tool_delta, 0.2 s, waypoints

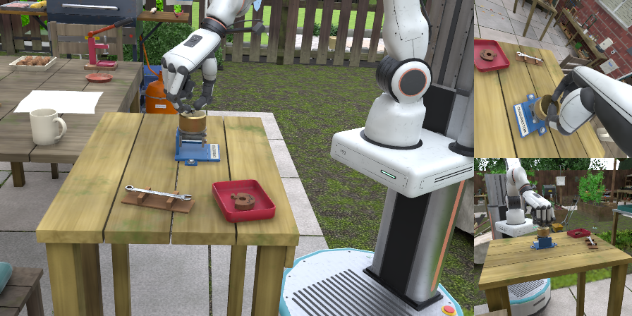R -88 367 1096, 0 100 0, -70 0 -71, 2, tips 24 49 154, 25 85 157, 9 62 105, -14 57 94, -31 56 84. Base. Camera 477, 2 40 91, 100 -6 0

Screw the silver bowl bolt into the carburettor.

R501501499500501471499t500500500i499499500m500499499r500500500l500500500 B500500500
